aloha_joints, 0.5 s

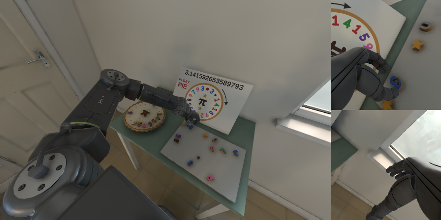R joints 141 67 -127 109 87 -65 41, 522 -318 328, 0 0 -100, 100 0 0, 81, tips 13 -10 103, 18 89 104, 3 90 105, -11 90 102, -24 88 86. L joints 91 44 -119 95 62 -29 40, 573 164 47, 0 0 -100, -86 51 0, 38, tips 13 -14 104, 20 -65 105, 6 -65 105, -8 -34 56, -18 -33 50. Torso joints 712. Base. Camera 122 46 587, 59 41 -69, 57 -82 0
[1.591, 0.769, -2.078, 1.657, 1.076, -0.506, 0.703, 0.48, 0.013, -0.014, 0.104, 0.020, -0.065, 0.105, 0.006, -0.065, 0.105, -0.008, -0.034, 0.056, -0.018, -0.033, 0.050, 2.465, 1.161, -2.222, 1.903, 1.525, -1.140, 0.720, 1.00, 0.013, -0.010, 0.103, 0.018, 0.089, 0.104, 0.003, 0.090, 0.105, -0.011, 0.090, 0.102, -0.024, 0.088, 0.086, 0.712, 0.000, 0.000, 0.000]

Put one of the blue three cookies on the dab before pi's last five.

[1.573, 0.763, -2.083, 1.635, 1.079, -0.484, 0.685, 0.47, 0.013, -0.014, 0.104, 0.020, -0.065, 0.105, 0.006, -0.065, 0.105, -0.008, -0.034, 0.055, -0.017, -0.033, 0.050, 2.465, 1.161, -2.222, 1.902, 1.525, -1.140, 0.720, 1.00, 0.013, -0.010, 0.103, 0.018, 0.089, 0.104, 0.003, 0.090, 0.105, -0.011, 0.090, 0.102, -0.024, 0.088, 0.086, 0.712, 0.000, 0.000, 0.000]
